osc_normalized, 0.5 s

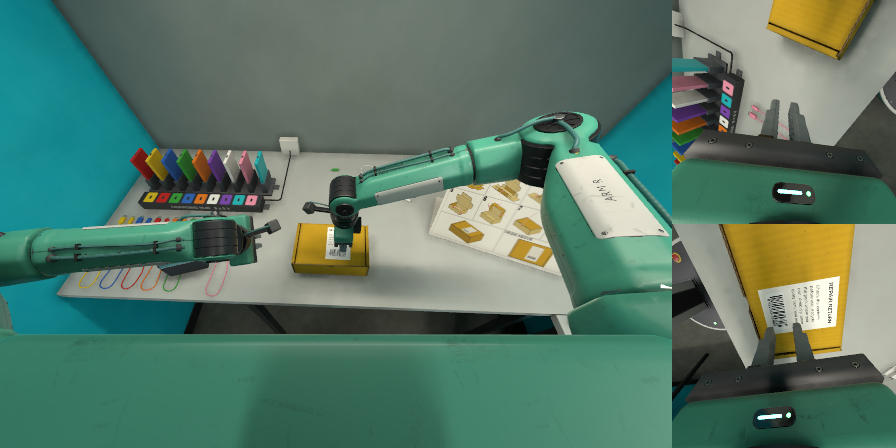R 485 -20 117, 0 -1 -100, 100 -4 0, 25. L 460 216 170, 49 -3 -87, -86 -14 -49, 14. Base. Head 0 55. Camera 128 1 732, 57 0 -82, 0 -100 0

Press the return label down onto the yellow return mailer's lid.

[-0.078, -0.445, 0.173, -0.003, 0.002, 0.000, 0.09, 0.001, -0.005, 0.001, 0.000, 0.000, 0.000, 0.09, 0.000, 0.000, 0.000, 0.000, 0.000]
